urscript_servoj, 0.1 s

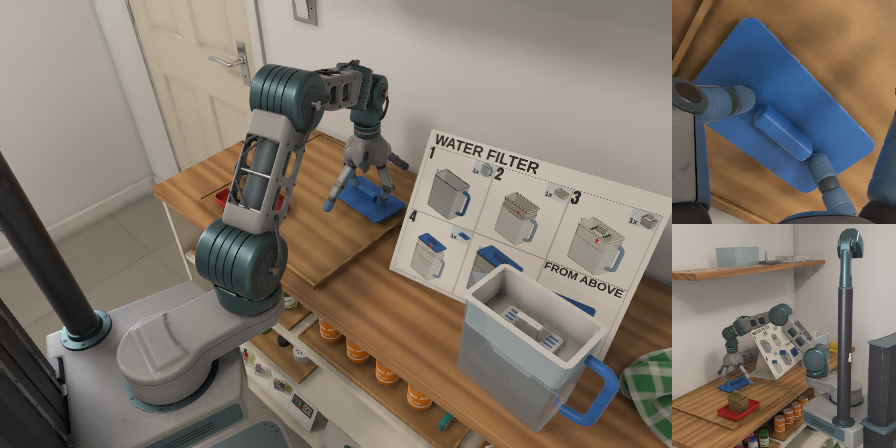R joints -7 -25 33 85 0 62 -69, 600 257 41, 0 0 -100, -19 98 0, 73, tips 0 -46 157, 124 0 138, 0 46 157, -124 0 138. Torso joints 573. Base. Camera 118 -559 749, 33 69 -65, 88 -47 -5
servoj([-0.1280, -0.4331, 0.5790, 1.4763, 0.0012, 1.0875, -1.1973])
rq_move(139)
set_thumb([0.000, -0.046, 0.157])
set_index([0.124, 0.000, 0.138])
set_middle([0.000, 0.046, 0.157])
set_ring([-0.124, 0.000, 0.138])
set_torso([0.573])
set_base([0.000, 0.000, 0.0000])

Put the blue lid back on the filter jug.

rq_move(153)
set_thumb([0.000, -0.042, 0.157])
set_middle([0.000, 0.041, 0.157])
set_ring([-0.124, 0.000, 0.139])
